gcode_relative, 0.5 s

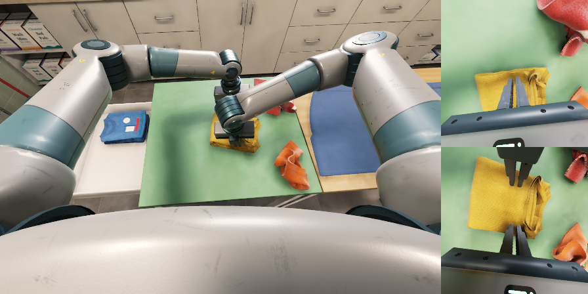R 447 -70 850, 16 -17 -97, -7 -98 16, 8. L 573 -65 851, -5 -15 -99, -7 -99 16, 8. Base. Head 0 63. Camera 119 0 1468, 45 0 -89, 0 -100 0

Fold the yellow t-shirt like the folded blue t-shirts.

T1 G91 G1 X0.8 Y-0.1 Z-4.2 A0.0 B0.0 C0.0 S8.8
T2 G91 G1 X0.0 Y-1.1 Z-4.6 A0.0 B0.0 C0.0 S9.1
